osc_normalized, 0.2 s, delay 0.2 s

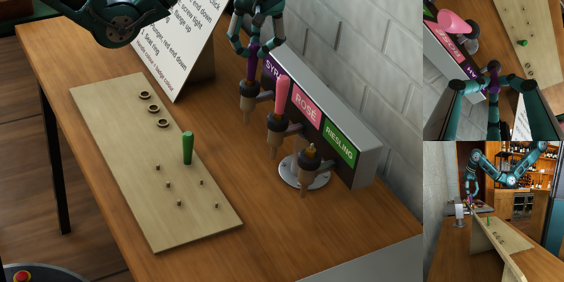R 477 308 262, 0 1 -100, -96 29 0, 17, tips 0 -15 151, 15 9 151, -15 9 151. Base. Camera 709 -799 1010, -20 72 -66, 95 30 4

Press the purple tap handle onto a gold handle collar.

[-0.002, -0.002, -0.036, 0.000, 0.000, 0.000, 0.62, 0.000, 0.000, 0.000, 0.000, 0.000, 0.000, 0.000, 0.000, 0.000, 0.000, 0.000, 0.000]
